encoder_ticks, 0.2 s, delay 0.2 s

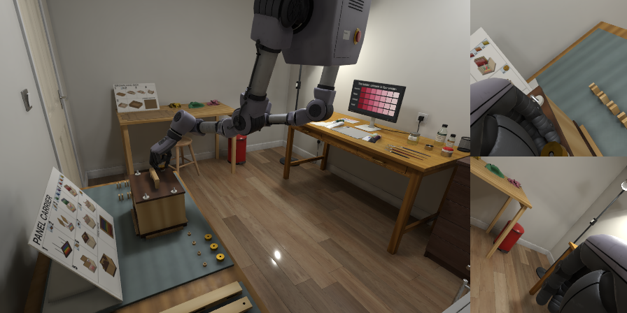R joints -3 -7 81 -64 -55 79, 463 -328 231, 17 -27 -95, 57 -76 32, 12, tips 15 34 124, 22 60 125, 5 61 126, -11 40 66, -27 38 60. L joints 11 -4 67 -41 -68 80, 496 331 190, 0 0 -100, -38 -92 0, 17, tips 15 -29 124, 22 -63 125, 5 -61 125, -11 -40 63, -27 -38 57. Torso joints 789. Base. Camera -397 884 669, 60 -70 -39, -75 -66 2
2011,1968,2966,1324,1427,2946,12,15,34,124,22,60,125,5,61,126,-11,40,66,-27,38,60,2178,2006,2809,1584,1272,2960,17,15,-29,124,22,-63,125,5,-61,125,-11,-40,63,-27,-38,57,789,0,0,2048

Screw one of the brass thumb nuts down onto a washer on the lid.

2011,1968,2967,1324,1428,2947,12,15,33,124,22,60,125,5,60,126,-11,40,66,-27,38,60,2145,2019,2857,1624,1338,2832,3,19,-62,109,20,-44,118,5,-44,117,-11,-41,59,-27,-38,54,789,0,0,2048
